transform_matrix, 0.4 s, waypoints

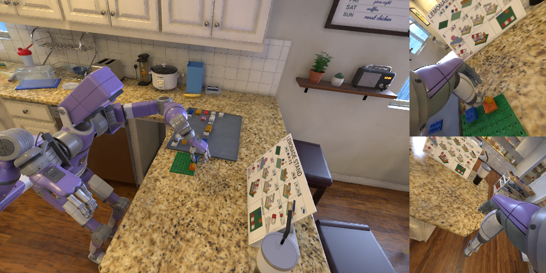R 382 -334 245, 0 0 -100, 100 0 0, 96, tips 15 -12 123, 21 106 124, 4 106 125, -13 107 122. L 619 145 73, 0 0 -100, -99 -12 0, 28, tips 15 -26 125, 24 -68 125, 6 -68 125, -10 -40 66. Base. Camera 811 -610 782, -18 79 -58, 96 27 8
right matrix: 0.000 1.000 0.001 0.382 1.000 0.000 -0.001 -0.334 -0.001 0.001 -1.000 0.245; gripper: 0.096; thumb: 0.015 -0.012 0.123; index: 0.021 0.106 0.124; middle: 0.004 0.106 0.125; ring: -0.013 0.107 0.122
left matrix: 0.123 -0.992 -0.001 0.619 -0.992 -0.123 0.000 0.145 -0.001 0.001 -1.000 0.073; gripper: 0.028; thumb: 0.015 -0.026 0.125; index: 0.024 -0.068 0.125; middle: 0.006 -0.068 0.125; ring: -0.010 -0.040 0.066
base: 0.000 0.000 0.000

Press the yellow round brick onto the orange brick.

right matrix: 0.000 1.000 0.001 0.381 1.000 0.000 0.000 -0.334 0.000 0.001 -1.000 0.245
left matrix: 0.127 -0.992 -0.009 0.621 -0.992 -0.127 0.003 0.144 -0.004 0.009 -1.000 0.063; thumb: 0.015 -0.025 0.125; middle: 0.006 -0.069 0.126
